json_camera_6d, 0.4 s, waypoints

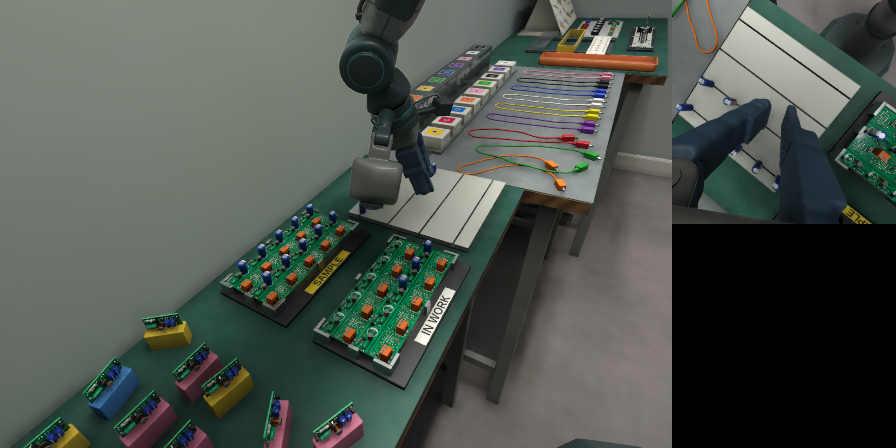R 155 -69 683, 44 65 62, -19 75 -64, 18. Base. Camera 424, -9 -80 -59
{"arm": {"position": [0.155, -0.069, 0.683], "rotation": [0.877, -0.160, -0.453, -0.193, 0.746, -0.637], "gripper": 0.018}, "base": [0.000, 0.000, 0.000]}

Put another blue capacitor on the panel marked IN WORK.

{"arm": {"position": [0.174, -0.104, 0.727], "rotation": [0.664, -0.700, -0.263, 0.444, 0.651, -0.615], "gripper": 0.018}, "base": [0.000, 0.000, 0.000]}
